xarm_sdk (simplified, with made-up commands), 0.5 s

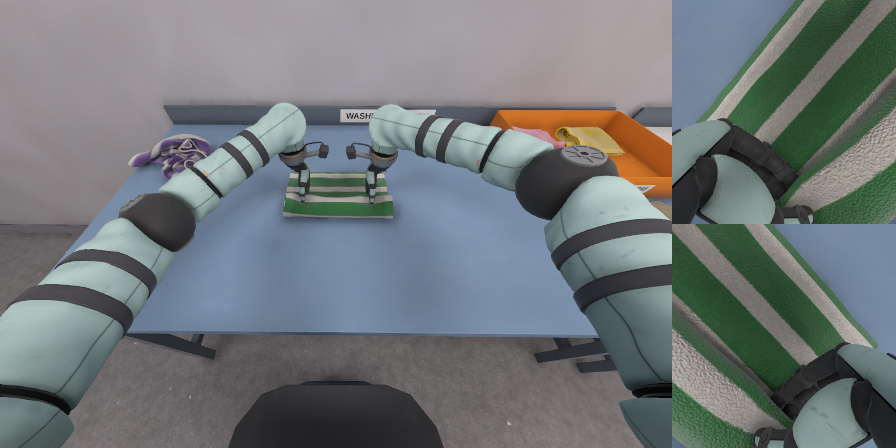R 615 -95 833, -53 1 -85, 85 -2 -53, 13, tips 13 26 104, 18 52 106, 4 52 105. L 620 87 834, -52 1 -85, -85 2 52, 13, tips 13 -25 104, 17 -50 105, 3 -51 105. Base. Head 0 40. Camera 193 0 1277, 60 0 -80, 0 -100 0
right.set_servo_cartesian([614.7, -95.3, 833.4, -148.2, 0.0, 88.7])
right.set_gripper_position(142)
right.move_thumb(13.2, 25.8, 104.2)
right.move_index(17.6, 51.8, 105.7)
right.move_middle(3.8, 51.9, 104.9)
left.set_servo_cartesian([620.4, 87.3, 833.9, 148.3, -0.3, -91.5])
left.set_gripper_position(137)
left.move_thumb(12.6, -24.8, 104.2)
left.move_index(17.4, -50.1, 105.2)
left.move_middle(3.1, -50.7, 105.1)
base.move(0.0, 0.0, 0.0)
head.move(0.0, 40.1)

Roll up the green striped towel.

right.set_servo_cartesian([618.2, -96.2, 830.3, -148.0, 0.0, 88.6])
right.set_gripper_position(105)
right.move_thumb(12.5, 28.6, 104.2)
right.move_index(17.6, 50.1, 105.1)
right.move_middle(3.8, 51.4, 104.8)
left.set_servo_cartesian([624.4, 87.2, 830.8, 148.1, -0.3, -91.4])
left.set_gripper_position(118)
left.move_thumb(12.5, -26.5, 103.8)
left.move_index(17.4, -49.0, 104.6)
left.move_middle(3.1, -49.8, 104.8)
base.move(0.0, -0.1, 0.0)
